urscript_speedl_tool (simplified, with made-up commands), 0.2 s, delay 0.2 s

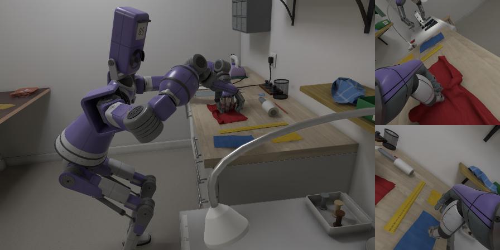R 135 365 947, 11 99 1, 99 -11 8, 43, tips 15 19 124, 21 76 125, 4 77 125, -12 76 122. L 156 474 1242, 0 100 0, -12 0 99, 0, tips 16 -35 125, 22 -49 125, 7 -49 126, -12 -47 122. Base. Camera 1368, -3 40 91, 100 8 0

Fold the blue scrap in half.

right: speedl(in_tool([0.000, 0.000, 0.000, 0.00, 0.00, 0.00]), a=5)
right: rq_move(148)
right: set_thumb([0.000, -0.039, 0.004])
right: set_index([-0.005, 0.014, 0.005])
right: set_middle([0.000, 0.003, 0.005])
right: set_ring([0.000, 0.000, 0.000])
left: speedl(in_tool([0.040, 0.078, -0.163, 0.00, 0.00, 0.00]), a=5)
left: rq_move(255)
left: set_thumb([0.000, 0.000, 0.000])
left: set_index([0.000, 0.000, 0.000])
left: set_middle([0.000, 0.000, 0.000])
left: set_ring([0.000, 0.000, 0.000])
set_base([0.000, 0.000, 0.00])
